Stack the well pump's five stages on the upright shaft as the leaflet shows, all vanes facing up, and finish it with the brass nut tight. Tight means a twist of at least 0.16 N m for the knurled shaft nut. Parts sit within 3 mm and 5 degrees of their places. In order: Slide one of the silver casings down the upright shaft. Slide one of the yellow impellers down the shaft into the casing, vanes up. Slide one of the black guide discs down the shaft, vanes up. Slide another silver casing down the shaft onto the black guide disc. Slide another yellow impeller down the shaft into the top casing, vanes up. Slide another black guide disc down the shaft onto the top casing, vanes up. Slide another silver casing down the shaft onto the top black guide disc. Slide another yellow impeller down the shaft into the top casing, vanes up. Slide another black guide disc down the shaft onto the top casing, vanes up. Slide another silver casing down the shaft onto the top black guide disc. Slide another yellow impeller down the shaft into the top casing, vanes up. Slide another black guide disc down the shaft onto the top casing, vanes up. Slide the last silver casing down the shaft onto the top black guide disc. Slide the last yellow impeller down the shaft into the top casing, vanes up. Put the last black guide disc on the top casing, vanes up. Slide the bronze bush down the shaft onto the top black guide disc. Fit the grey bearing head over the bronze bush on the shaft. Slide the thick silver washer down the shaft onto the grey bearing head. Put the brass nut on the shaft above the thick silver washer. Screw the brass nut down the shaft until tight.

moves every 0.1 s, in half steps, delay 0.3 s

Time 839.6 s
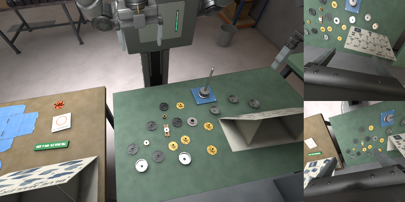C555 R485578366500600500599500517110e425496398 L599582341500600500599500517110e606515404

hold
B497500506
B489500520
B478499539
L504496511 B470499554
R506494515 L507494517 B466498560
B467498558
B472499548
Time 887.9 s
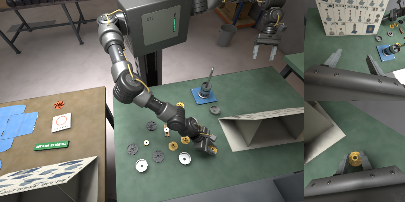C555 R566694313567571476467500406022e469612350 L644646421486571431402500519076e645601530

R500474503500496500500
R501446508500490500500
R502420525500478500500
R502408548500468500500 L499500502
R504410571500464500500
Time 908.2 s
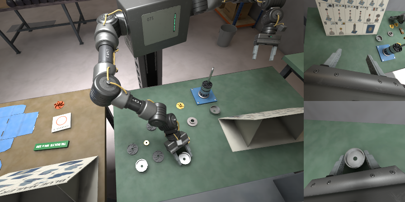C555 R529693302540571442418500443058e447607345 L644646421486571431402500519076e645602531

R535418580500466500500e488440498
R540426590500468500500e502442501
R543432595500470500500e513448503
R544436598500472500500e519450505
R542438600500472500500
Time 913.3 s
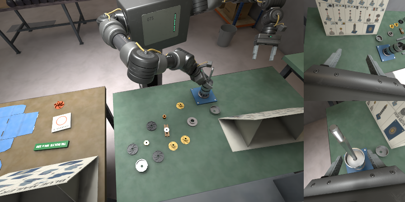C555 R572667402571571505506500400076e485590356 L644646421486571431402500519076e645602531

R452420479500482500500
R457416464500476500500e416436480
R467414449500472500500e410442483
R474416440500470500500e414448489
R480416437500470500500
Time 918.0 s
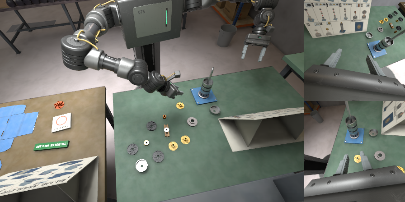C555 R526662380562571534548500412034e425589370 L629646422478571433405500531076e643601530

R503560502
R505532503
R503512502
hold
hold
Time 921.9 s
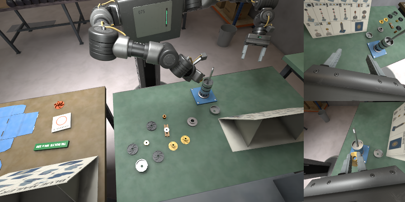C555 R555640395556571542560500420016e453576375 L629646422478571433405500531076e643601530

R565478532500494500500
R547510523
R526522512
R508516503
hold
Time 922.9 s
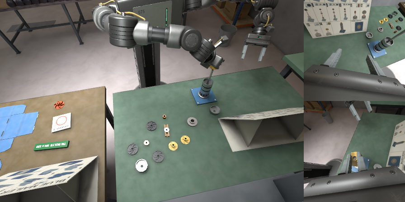C555 R572632402554571545564500423016e469572383 L629646422478571433405500531076e643601530

R502510504
R504518505
R501522503
R499524502
R498520499
R500516500
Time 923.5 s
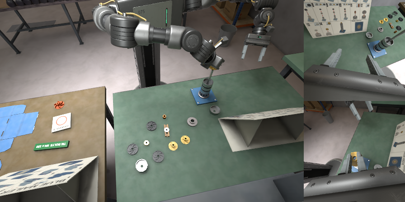C555 R572634403554571546565500424016e470574383 L629646422478571433405500531076e643601530

R500514500
R500512500
R500508500
hold
hold
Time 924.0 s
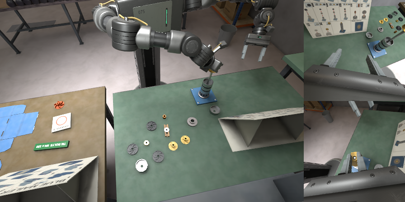C555 R572639403554571546565500424016e470577382 L629646422478571433405500531076e643601530

hold
R500520500
R500544500
R500570500
R498582499
R500586500
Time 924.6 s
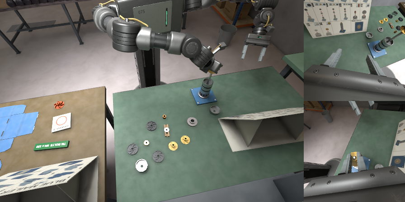C555 R572642403554571546565500424016e471579382 L629646422478571433405500531076e643601530

R500580500
R500562500
R500542500
R500522500
hold
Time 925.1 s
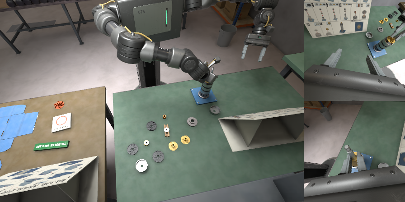C555 R572662403554571546565500424016e473592381 L629646422478571433405500531076e643601530

hold
R500500500500500500510
R500500500500500500507
hold
hold
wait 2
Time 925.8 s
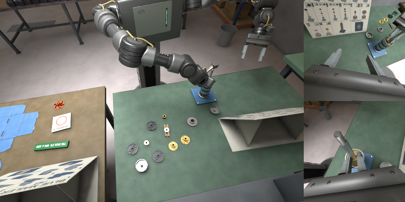C555 R572665403554571546565500424016e474594381 L629646422478571433405500531076e643601530

R497496498
R486480489500504500500
R470460476500510500500
R449454465500522500500
R432460457500532500500
R417480452500538500500e390480464
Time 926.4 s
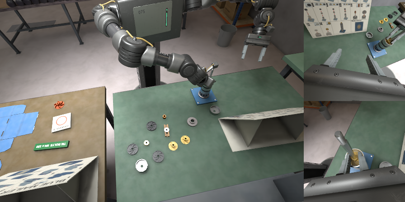C555 R571663402555571545564500423023e470591379 L629646422478571433405500531076e643601530

R411498451501540498500e387492469
R403516451502540501500
R402524450502538501500
R399530450500536500500
R397532449500536500500
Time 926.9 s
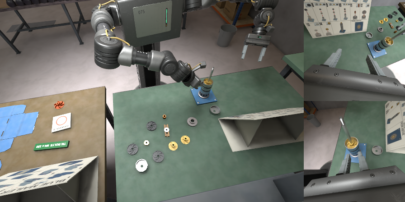C555 R552658391566571527538500408023e444588371 L629646422478571433405500531076e643601530

R397532449500536500500
R401530451500536500500e401518506
R398532452500538500500e403516512
R399530450500536500500
R397532449500536500500
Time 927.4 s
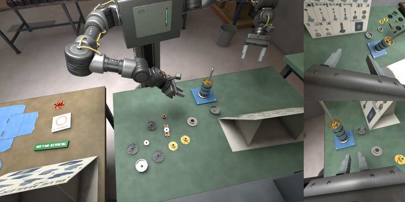C555 R527665378571571505507500400023e417593370 L629646422478571433405500531076e643601530

R397532449500534500500
R396534451500534500500
R399534450500532500500e420516532
R403540451499534502500e432522533
R412544452499536502500e441524529
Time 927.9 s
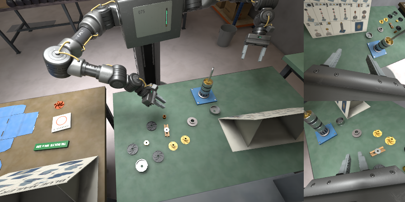C555 R501673365569570483476500403023e393599376 L629646422478571433405500531076e643601530

R441548463500532500500
R471544475500524500500
R491530487500514500500
hold
R500500500
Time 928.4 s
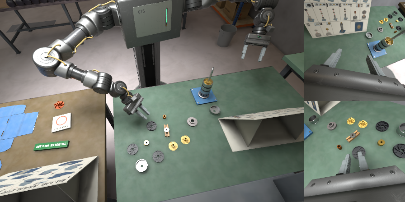C555 R481683354561571465450500413023e382605382 L629646422478571433405500531076e643601530

hold
hold
R509510494500500500540
R518520490500500500540
R524526489500500500540
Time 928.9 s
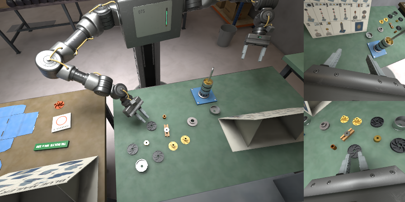C555 R481686354560570462446500416023e382607382 L629646422478571433405500531076e643601530

R522524488500500500540
R518522490500500500533
R514518492
R511514493
R509512494
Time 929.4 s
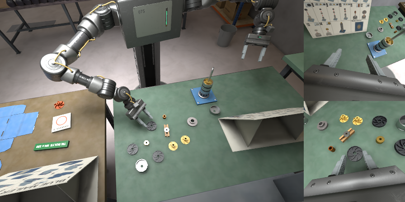C555 R485691351560571462446500416065e388611379 L629646422478571433405500531076e643601530

R511514493
R513514491
R509510494
R504504498
hold
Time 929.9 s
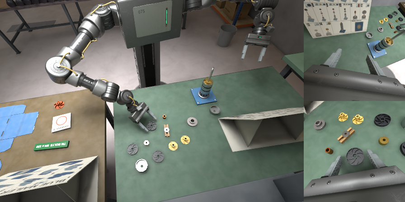C555 R488695349560571462447500416076e391613378 L629646422478571433405500531076e643601530

hold
R500500500500500500460
R500500500500500500460
R500500500500500500460
R500500500500500500460
R500500500500500500460
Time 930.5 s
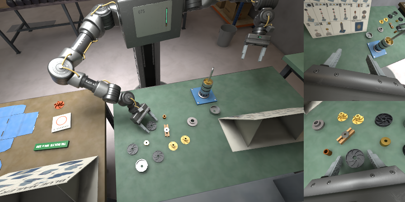C555 R489696349560570462446500416072e392614378 L629646422478571433405500531076e643601530

R500500500500500500490
R502486501500498500490
R503460502500494500490
R514432509500490500500e503448492
R531416522500484500500
R552414533500482500500
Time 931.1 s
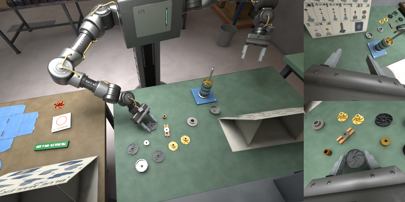C555 R489694349560571463447500415059e391612378 L629646422478571433405500531076e643601530

R568420543502480501500
R576428548502480501500
R579434550500482500500
R581434551500482500500e574450481
R583436552500482500500e576448484
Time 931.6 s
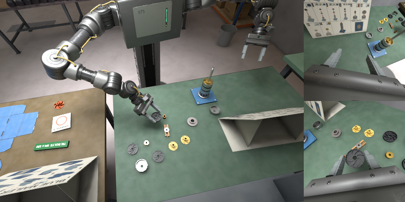C555 R500674356565571471460500408059e398598374 L629646422478571433405500531076e643601530

R583438552500482500500e580448489
R582440554500484500500
R582440554500484500500
R583438552500484500500
R581438551500484500500
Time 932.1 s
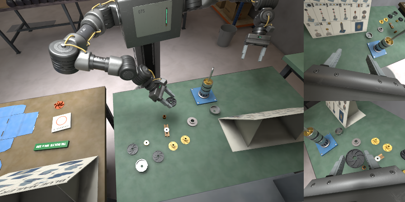C555 R520659369568571482474500403059e417586371 L629646422478571433405500531076e643601530

R581440551500484500500e578450511
R582440554501484498500
R582440554500484500500
R582442554500486500500
R583446555500486500500
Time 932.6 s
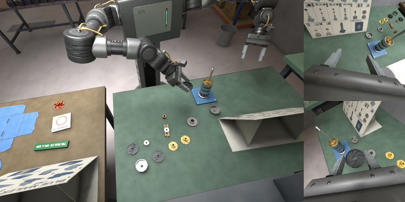C555 R541644382570571491488500401059e437574373 L629646422478571433405500531076e643601530

R586456555501486498500
R588472556501484498500e582484531
R576494548498486499500
R551518535498490499500
R526526519
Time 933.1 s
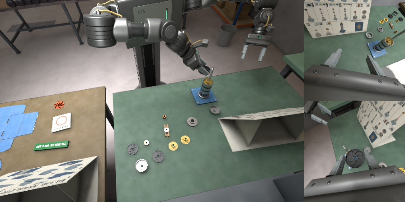C555 R562631396571571501500500400059e457567379 L629646422478571433405500531076e643601530

R508516505
hold
hold
hold
R502504501
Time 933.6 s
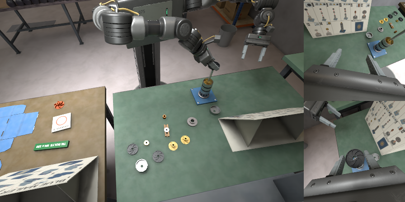C555 R572634402571570504506500400059e465569382 L629646422478571433405500531076e643601530

R503510502
R503518502
R502522501
R500528500
R498532499
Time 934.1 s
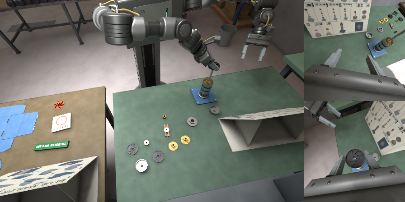C555 R572635402571571504506500400059e466571381 L629646422478571433405500531076e643601530

R497538501
R499544502
R499558502
R500570500
R500572500
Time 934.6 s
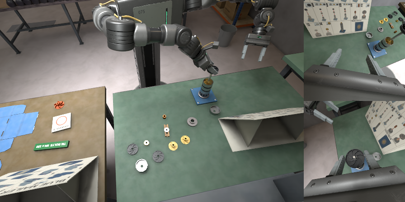C555 R572643402571571504506500400059e467577380 L629646422478571433405500531076e643601530

R498566499
R498552499
R500534500
R499516502
R499506502
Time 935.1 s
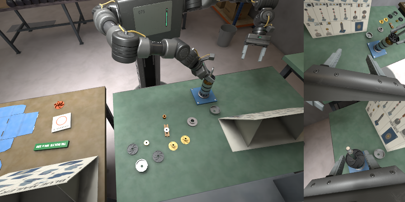C555 R572660402571571504506500400059e468589379 L629646422478571433405500531076e643601530

hold
hold
R500500500500498500518
hold
hold
hold
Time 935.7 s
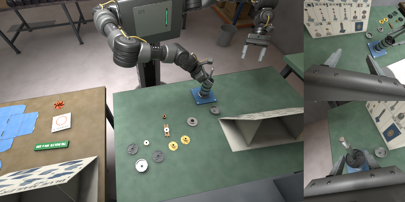C555 R572663402571571505507500400059e468591379 L629646422478571433405500531076e643601530

hold
hold
R489490498500504500500e494484498
R474470496500508500500
R453456484500516500500
R433454467500526500500
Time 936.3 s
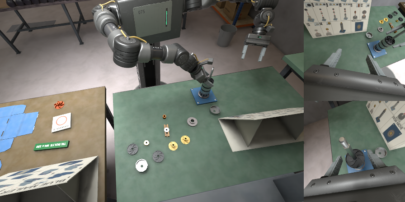C555 R572662402571571504506500400077e468590379 L629646422478571433405500531076e643601530

R420470447500534500500
R416488430500534500500
R415506420500532500500e429492481
R418516417500530500500e428498483
R419520418502530501500
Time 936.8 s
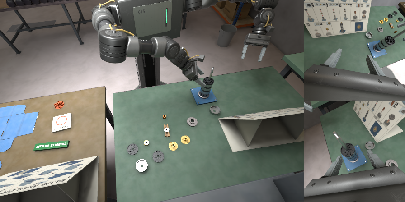C555 R556654393570570489484500401077e454582374 L629646422478571433405500531076e643601530

R419522418502528501500
R420524416499528502500
R420526416499526502500
R420524416500528500500
R420526416500528500500e434512499
